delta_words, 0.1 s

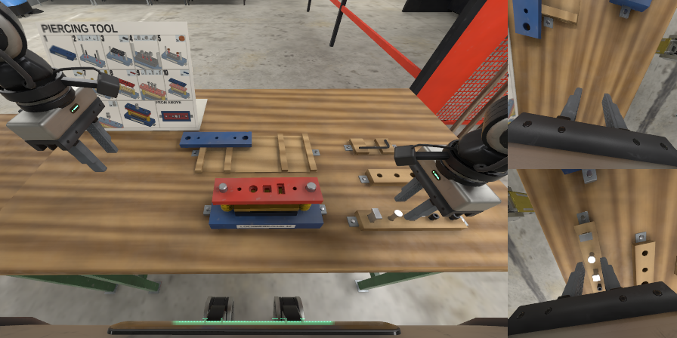R 311 345 175, 0 100 0, -1 0 100, 30. L -291 272 243, 0 100 0, 1 0 -100, 38. Base. Head 0 52. Camera 1284, 0 79 62, 100 0 0

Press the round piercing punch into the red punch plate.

R left 1 down 10 near 1 tipaway 0 L right 0
